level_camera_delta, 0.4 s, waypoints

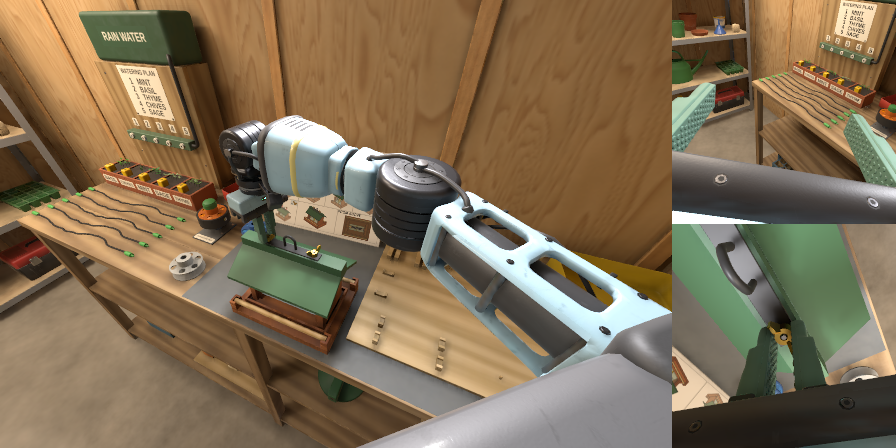R -157 382 450, 0 100 -1, -65 0 -76, 14. L -610 158 17, -45 9 89, 88 16 44, 110. Base. Head -16 38. Camera 593, 0 62 79, 100 0 0

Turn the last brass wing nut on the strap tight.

R500500500501577499486 L500500500 B500500500
